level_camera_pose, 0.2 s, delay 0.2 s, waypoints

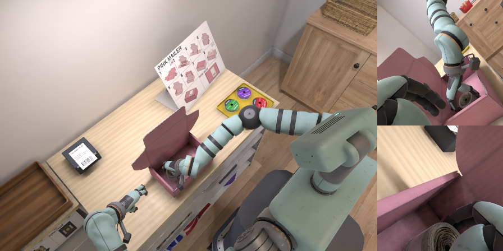R -92 1096 452, 0 100 0, -82 0 57, 52, tips 12 5 104, 18 68 105, 3 69 105. L -187 928 280, 13 97 23, -48 26 -84, 47, tips 13 -10 105, 18 -69 105, 4 -70 105. Base. Camera 1131, -1 84 54, 100 2 0
R477774363500600500418500557052t500500500i500500500m500500500 L453732320513597523452526416047t500500500i500500500m500500500 B500500500

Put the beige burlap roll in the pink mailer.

R477769363500600500418500557071t500490500i500514500m500513500 L453732320512597523451526417048 B501499500
